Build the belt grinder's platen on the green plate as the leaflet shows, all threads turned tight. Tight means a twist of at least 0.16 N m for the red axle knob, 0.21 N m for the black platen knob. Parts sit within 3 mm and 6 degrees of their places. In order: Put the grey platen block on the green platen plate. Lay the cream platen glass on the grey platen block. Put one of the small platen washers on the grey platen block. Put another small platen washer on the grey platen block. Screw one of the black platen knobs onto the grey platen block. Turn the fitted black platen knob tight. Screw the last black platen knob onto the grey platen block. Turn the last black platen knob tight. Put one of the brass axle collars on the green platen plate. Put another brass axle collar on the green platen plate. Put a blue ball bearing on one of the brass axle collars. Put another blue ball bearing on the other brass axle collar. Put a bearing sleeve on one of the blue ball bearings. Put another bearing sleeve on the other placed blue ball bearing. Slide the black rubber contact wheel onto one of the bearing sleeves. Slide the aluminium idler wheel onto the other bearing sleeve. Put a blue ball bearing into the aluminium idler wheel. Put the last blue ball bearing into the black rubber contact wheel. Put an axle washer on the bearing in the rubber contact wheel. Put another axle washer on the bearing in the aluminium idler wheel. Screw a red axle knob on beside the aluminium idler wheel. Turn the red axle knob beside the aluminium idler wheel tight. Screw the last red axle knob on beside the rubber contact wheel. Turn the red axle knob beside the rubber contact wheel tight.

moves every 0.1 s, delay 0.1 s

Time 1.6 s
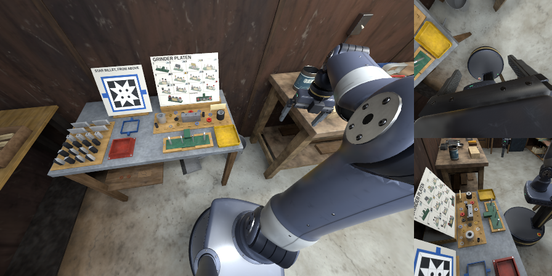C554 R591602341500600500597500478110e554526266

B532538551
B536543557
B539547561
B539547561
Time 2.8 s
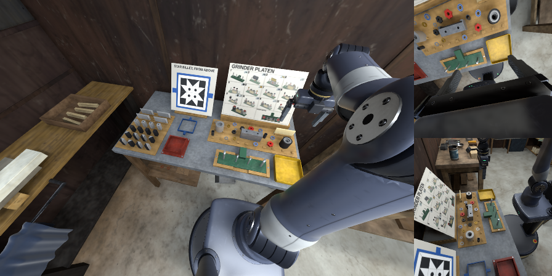C554 R591602341501600500597499478110e554526267

hold
R497506503500505500460
R494513508500512501460
R490524515500521501460
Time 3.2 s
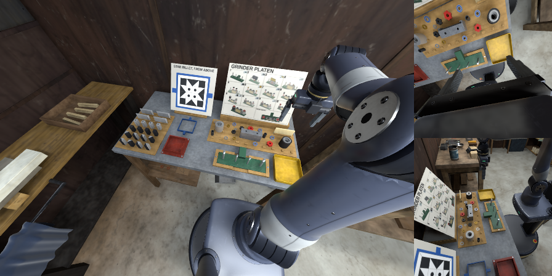C554 R590604342500600500596500472099e554526268

R486533520500530500460
R484538523500534500460
R483539524500535500463
R482540525500536500500
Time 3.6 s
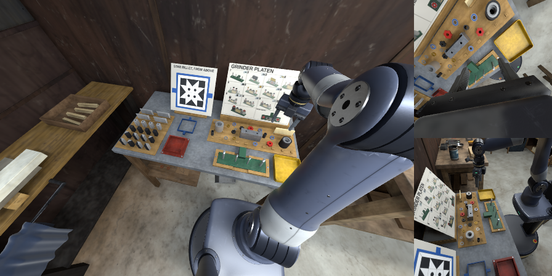C554 R583621353500600500569500428059e556529280

R482541525500537500500
R483540525501537500500
R483539525501536500500
R483540525501536500500
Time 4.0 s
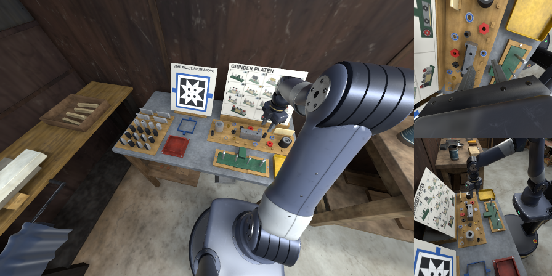C554 R575639364500600500520500402040e557536295

R483539523500534500500
R487530518500528500500
R491522513501521500500
R495511508501512500500
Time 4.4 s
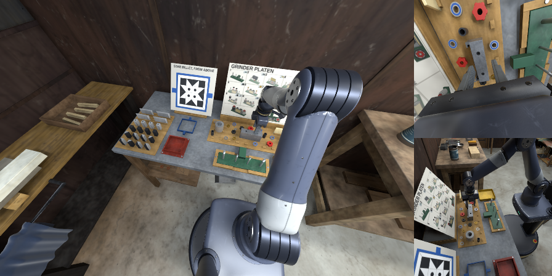C554 R570652372500600499480499402040e556543304

R498504502
R500501500501501500500
hold
R500499499500500500500
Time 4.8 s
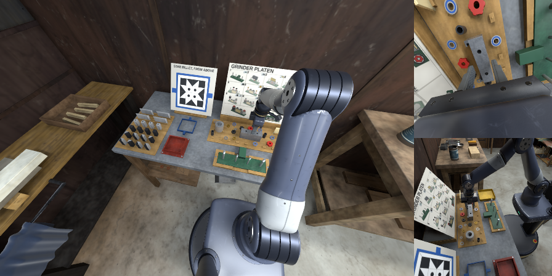C554 R569655374500600500473500404040e556545307

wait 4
R501498498
hold
hold
hold
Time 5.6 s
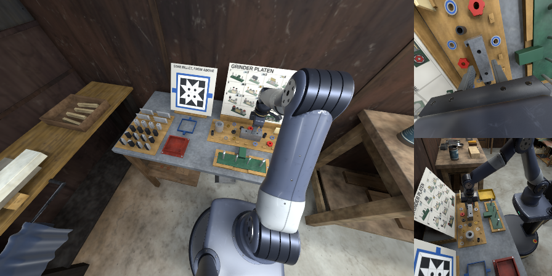C554 R569654373500600500473500404040e556545307

R499511500
R498521500
R499523500
R500518499
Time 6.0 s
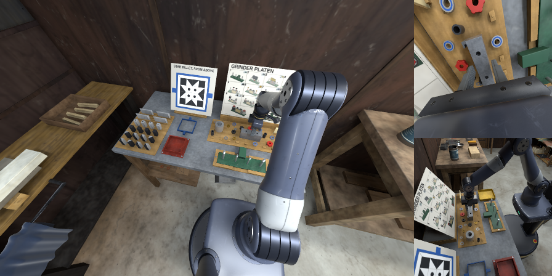C554 R568662374500600500473500404040e556548311

R500510499
R500504499500500500480
hold
hold
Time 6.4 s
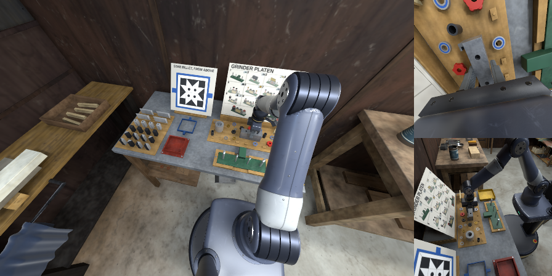C554 R568665374500600500473500404032e557549312

hold
R500498499
R500491499
R500483499
R499473498501495500500
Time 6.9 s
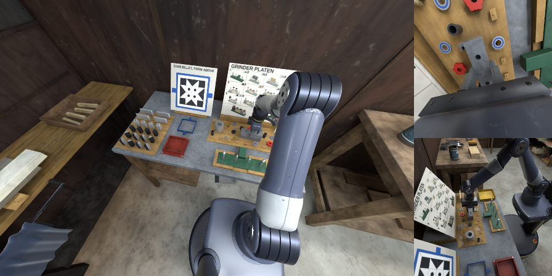C554 R568662373500600500473500404032e556548310

R498467495501487500500
R496473491500477500500
R495484488500469500500
R494490486500464500500
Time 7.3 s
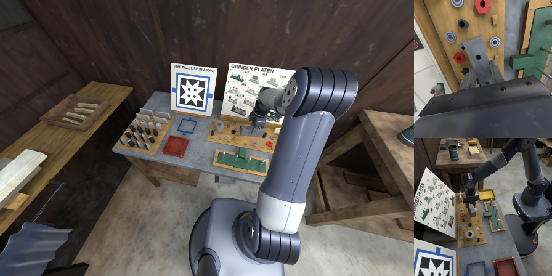C554 R567652371500600500499500400032e555543305

R493490486500463500500
R493490486500463500500
R493490485500462501500
R493490485500461501500
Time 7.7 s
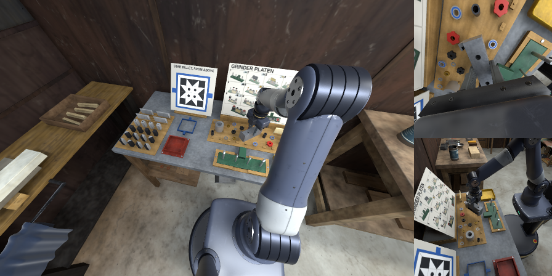C554 R564649365500600500553500415032e553539300

R494490485500462500500
R494490485501462500500
R493490485501462500500
R493490485500461500500
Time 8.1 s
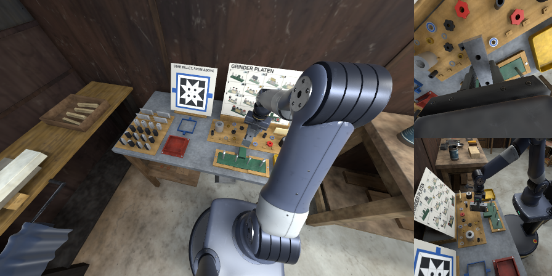C554 R561646359500600501591500459032e551535294

R493491486499462500500
R493491486500462500500
R494491485500462500500
R494492485500462500500
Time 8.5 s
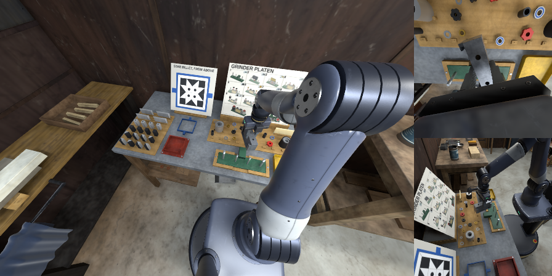C554 R557643353500600500599500517032e550532288

R493494486500462500500
R493496486500462500500
R494497486500463501500
R494498486500463501500
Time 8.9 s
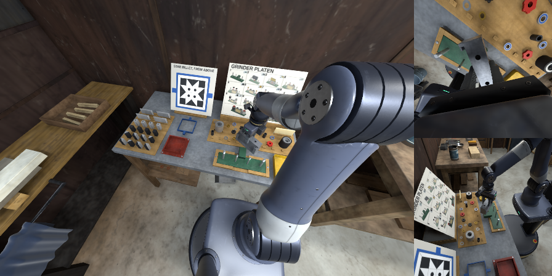C554 R554641346500600500568500574032e548529281

R494498486500463500500
R495498489500471500500
R496497492500479500500
R498497495500488500500
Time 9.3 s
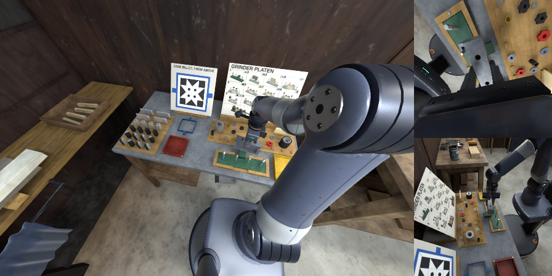C554 R552641342500600500531500595032e547528278

R500498497500495500500
hold
hold
R500498499500500500500
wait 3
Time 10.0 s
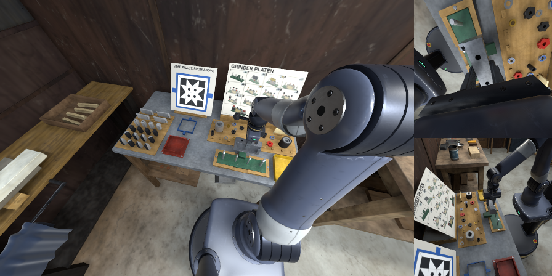C554 R551641341500600500524500597032e547528277

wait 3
R498499490501499500500
R495500480
R493501476500499500500
R493503477
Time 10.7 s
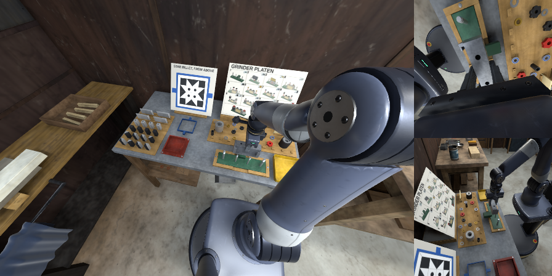C554 R549642335500600501522499597032e546526272

R496505486
R499506495
R500504500
hold
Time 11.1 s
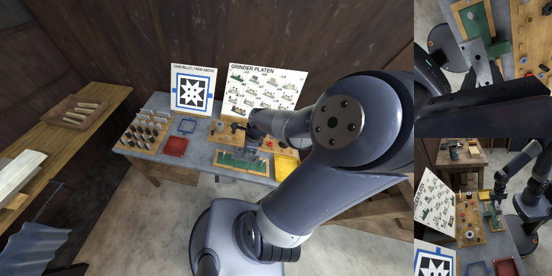C554 R548645331500600500522500598032e546526272

hold
hold
R501507499
R501517499
R501527499
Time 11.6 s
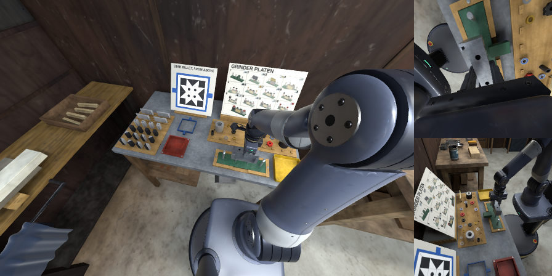C554 R548649331500600500522500598032e546527276

R500531500
R500527500
R500519499500500500510
R501507499501500500508
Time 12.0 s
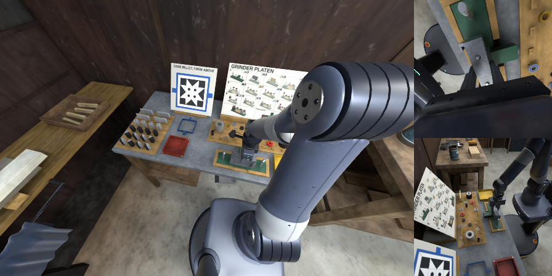C554 R548660331500600500522500598032e546531285

R501500499
hold
R500499499
R500491499
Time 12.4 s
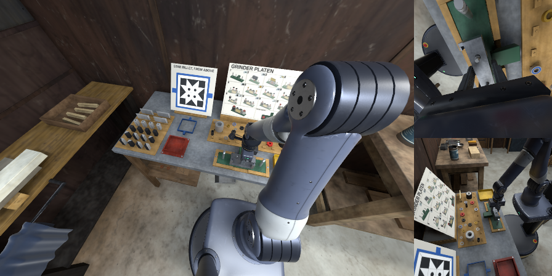C554 R548662331500600501522499598040e546531287

R500481500
R501471500
R503465501500500500496
R512474507
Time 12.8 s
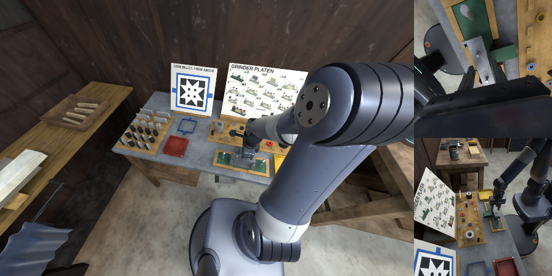C554 R548655331500600501522499598040e546529279

R522486514
R533496522499500500500
R540502527
R545505529
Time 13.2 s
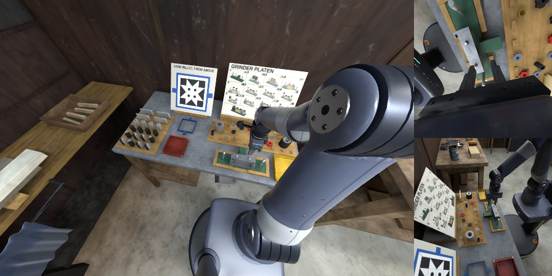C554 R557647337500600500522500598036e549528278

R545505529
R546504530
R546504531
R546505531
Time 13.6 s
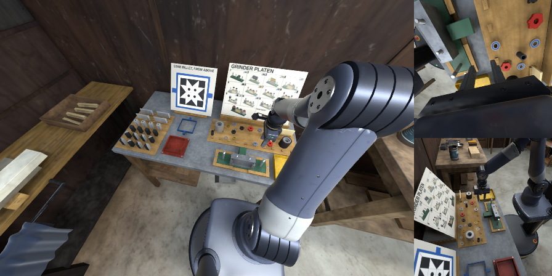C554 R577649350500600500522500598036e558534290

R545505530501501499500
R546505530
R545504530
R545504530
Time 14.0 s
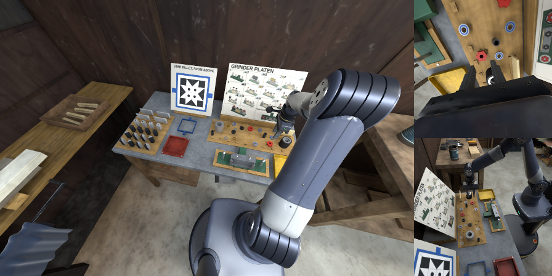C554 R598651364500600500523500597036e569543301

R543504528
R536504524
R528503519
R516501510
